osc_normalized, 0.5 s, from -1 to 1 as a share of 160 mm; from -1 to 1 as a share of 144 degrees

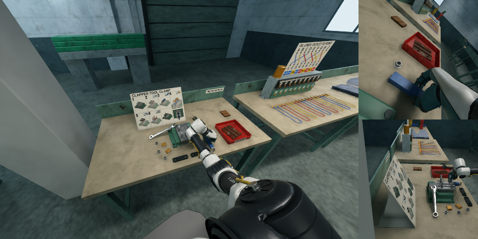R 435 -540 873, -1 0 -100, -26 -97 1, 20, tips 15 30 124, 23 65 125, 6 65 125, -10 40 64, -21 39 57. Base. Camera 63 -51 1568, 65 -41 -65, -53 -85 0

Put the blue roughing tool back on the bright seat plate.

[0.004, -0.001, 0.069, 0.000, 0.000, 0.000, 0.90, 0.004, 0.027, -0.014, -0.002, -0.011, -0.005, -0.002, -0.017, -0.002, 0.001, -0.001, -0.027, 0.002, 0.004, -0.015, 0.000, 0.000, 0.000]
